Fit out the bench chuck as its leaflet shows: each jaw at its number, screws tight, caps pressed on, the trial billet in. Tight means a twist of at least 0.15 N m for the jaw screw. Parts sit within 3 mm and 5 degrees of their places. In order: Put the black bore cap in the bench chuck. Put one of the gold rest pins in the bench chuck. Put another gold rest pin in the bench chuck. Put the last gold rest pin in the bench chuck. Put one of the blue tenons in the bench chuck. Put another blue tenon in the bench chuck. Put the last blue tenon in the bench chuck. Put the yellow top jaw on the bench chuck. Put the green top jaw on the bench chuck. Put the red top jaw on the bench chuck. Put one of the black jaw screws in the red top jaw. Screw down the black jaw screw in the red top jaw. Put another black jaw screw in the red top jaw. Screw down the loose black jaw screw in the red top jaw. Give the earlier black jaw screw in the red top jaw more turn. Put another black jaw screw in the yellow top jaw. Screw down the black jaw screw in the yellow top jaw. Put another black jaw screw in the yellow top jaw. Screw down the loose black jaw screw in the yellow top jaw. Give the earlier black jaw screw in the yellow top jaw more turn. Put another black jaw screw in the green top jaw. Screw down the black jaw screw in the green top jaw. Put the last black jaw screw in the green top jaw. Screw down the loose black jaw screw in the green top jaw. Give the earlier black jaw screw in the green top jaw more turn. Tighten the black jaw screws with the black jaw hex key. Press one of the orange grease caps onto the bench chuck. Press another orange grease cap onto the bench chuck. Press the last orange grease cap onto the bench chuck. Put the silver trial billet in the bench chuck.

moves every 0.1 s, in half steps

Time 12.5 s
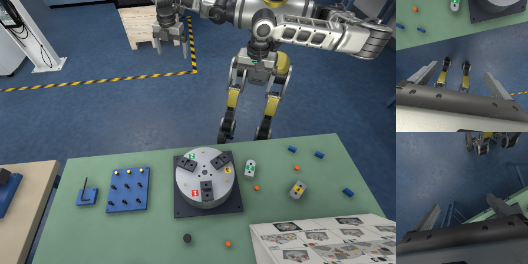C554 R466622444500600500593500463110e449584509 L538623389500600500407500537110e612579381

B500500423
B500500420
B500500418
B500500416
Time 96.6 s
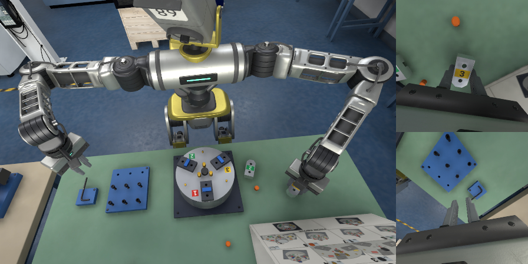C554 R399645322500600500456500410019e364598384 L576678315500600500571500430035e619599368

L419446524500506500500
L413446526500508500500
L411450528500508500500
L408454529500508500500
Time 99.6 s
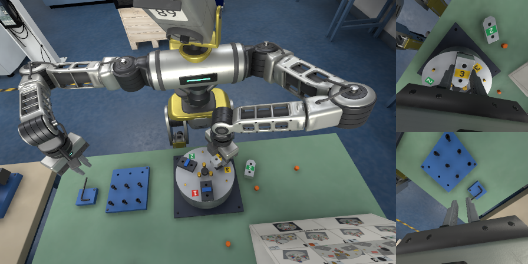C554 R399645322500600500456500410019e364598384 L511659335500600501557501418035e581587329

hold
L500500500
hold
L500500500500500500510
L500500500500500500507
hold
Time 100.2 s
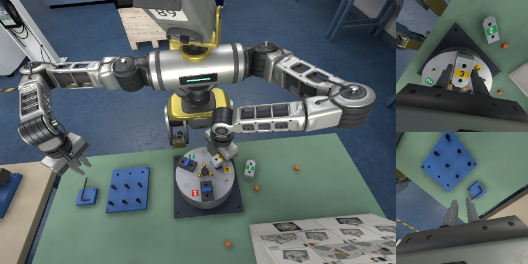C554 R399645322500600500456500410019e364598384 L511659335500600501557501418042e581587329

hold
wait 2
L500490500
L502480501
L500472500
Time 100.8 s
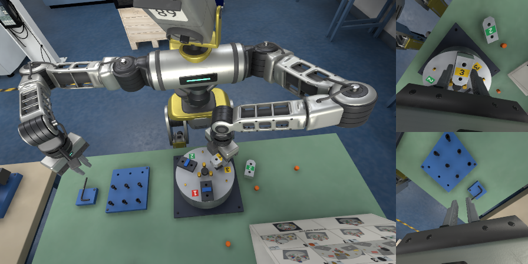C554 R399645322500600500456500410019e364598384 L511657335500600501557501418042e581586330

L504468501500498500500
L523460501500486500500
L549460504500470500505
L579482503500452500500e574486556
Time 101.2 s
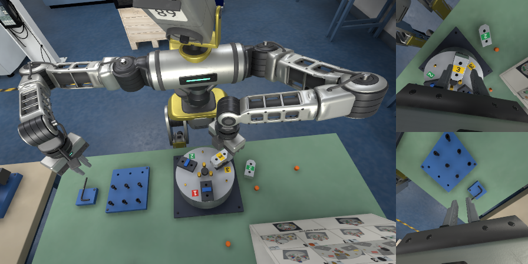C554 R399645322500600500456500410019e364598384 L516649336500600500566501424047e588582334

L597512505501440498500e591506568
L595544506501440498500
L580568505500448500500
L558582502498462499500
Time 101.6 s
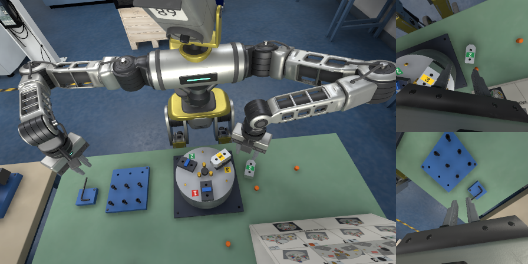C554 R399645322500600500456500410019e364598384 L536657337499600500591501458047e606587348

L537584502499476497500
L521574501501488498500
L510562501500494500500e501530498
L504546501e497520495
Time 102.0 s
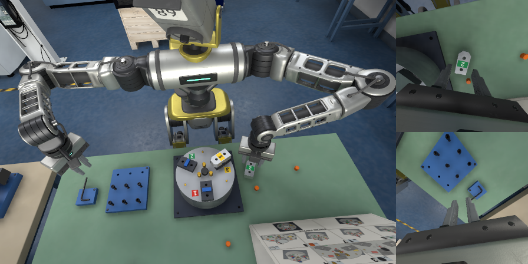C554 R399645322500600500456500410019e364598384 L541673337500600500595500470047e609596350

L500530500e494510492
L500516500e497508497
Re500498500 L500506500e500502500
hold
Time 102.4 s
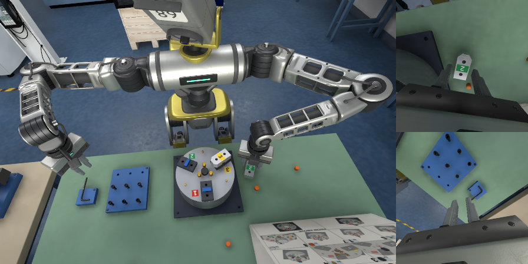C554 R399645322500600500456500410019e364599384 L541677337500600500595500470047e608598350

hold
hold
hold
L500510500
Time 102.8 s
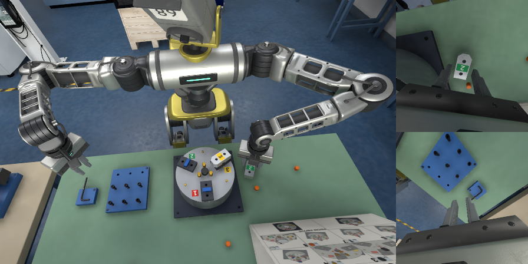C554 R399645322500600500456500410019e364598384 L541677337500600500595500470047e608598350

L503520499
L503520499500498500500
L502516501
L500522500
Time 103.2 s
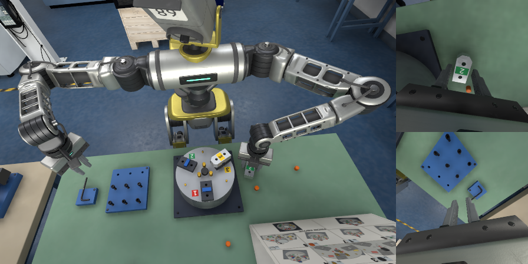C554 R399645322500600500456500410019e364598384 L542681337500600500596500470047e608600349

L500526500
L500520500
L500512500
hold
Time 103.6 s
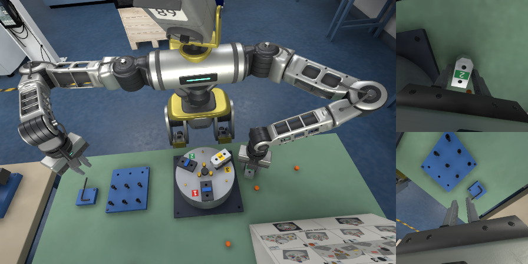C554 R399645322500600500456500410019e364598384 L542685337500600500596500470047e607603348

hold
L500500500500500500460
L500500500500500500460
L500500500500500500460
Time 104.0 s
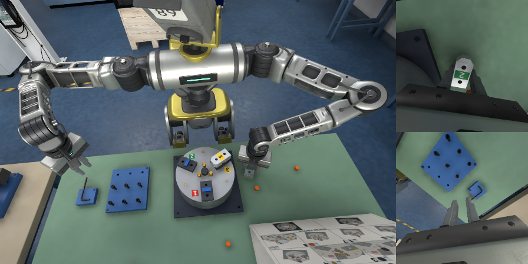C554 R399645322500600500456500410019e364598384 L541685337500600500596500470035e607603348

L500500500500500500490
L500500500500500500490
L500500500500500500490
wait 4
L500488500
L500472500
L498450499500502500500
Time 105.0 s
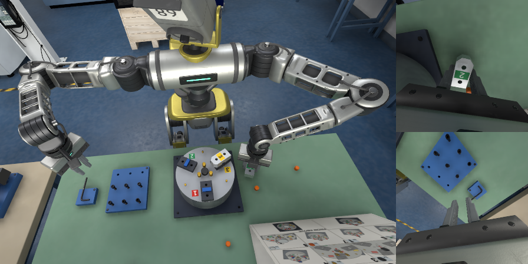C554 R399645322500600500456500410019e364598384 L542681337500600500595500470035e608601349

L496428499500504500500e504456508
L488410498500510500500
L479402499500518500500
L465402499500528500500
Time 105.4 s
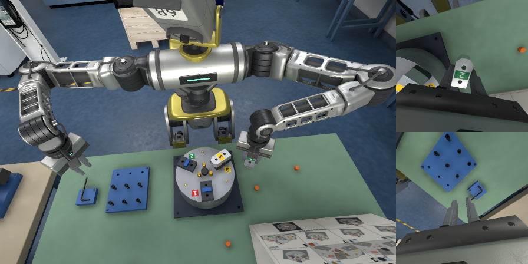C554 R399645322500600500456500410019e364598384 L538662337500600500592500461035e608591350

L451408496501540498500
L434420495501552498500
L422434493502562501500e433456448
L415454495502570501500e425466446
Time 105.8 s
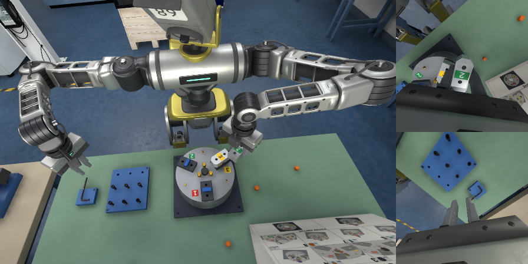C554 R399645322500600500456500410019e364598384 L524646336500600500569500427035e597581341

L411470494499574502500e414480447
L410486493499574502500e414494449
L410496493500574500500e411502452
L410506493500574500500e409510457
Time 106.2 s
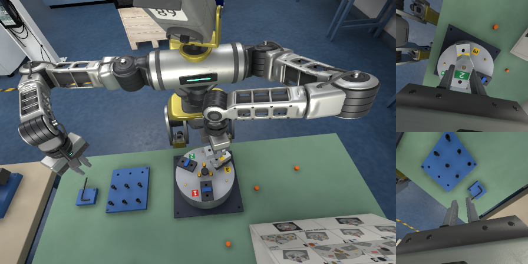C554 R399645322500600500456500410019e364598384 L504643334501600500520500402035e578579330

L409514495499574502500e411518464
L415522495499570502500e416522473
L422528495499564502500e423524479
L434530495499554502500
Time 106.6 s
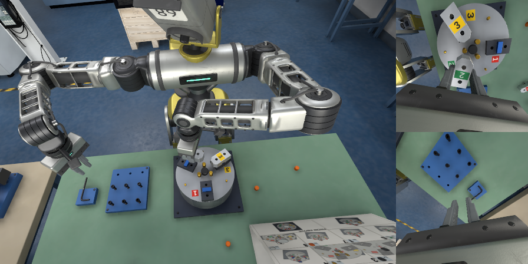C554 R399645322500600500456500410019e364598384 L486648334500600500470500405035e559583323

L451530496499540502500
L475530498500522500500
L492526498
L501514498
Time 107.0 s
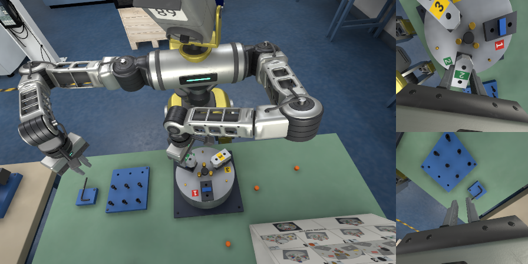C554 R399645322500600500456500410019e364598384 L481654333501600500457500410035e551587322

hold
L502500501
L500500500
hold
L500500500
hold
L502504501
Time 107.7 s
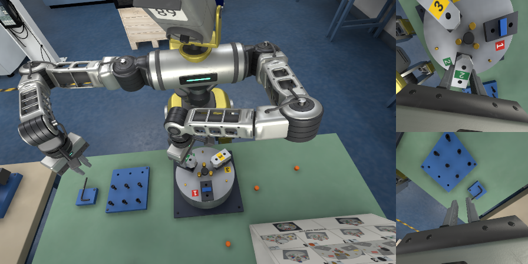C554 R399645322500600500456500410019e364598384 L482655333500600500457500410035e552588322

L502506501501500503500
L500508500
L500508500
L500508500
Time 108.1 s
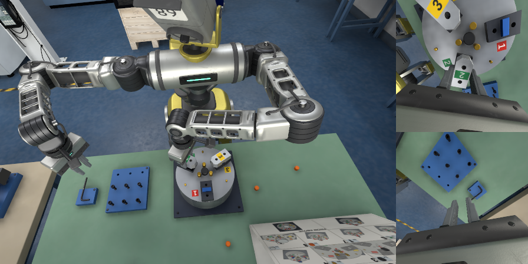C554 R399645322500600500456500410019e364598384 L482657333499600500457500410035e552589321

L500508500
L500510500
L500510500
L500506500
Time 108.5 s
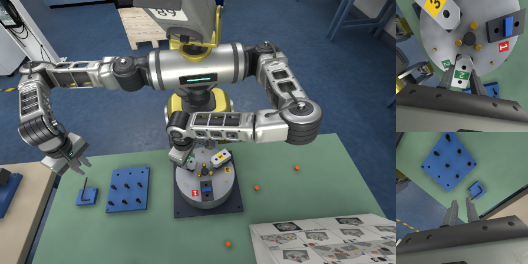C554 R399645322500600500456500410019e364598384 L482659333499600500457500410035e552590321

L500502500
hold
hold
L500502500500500500510
L500502500500500500507
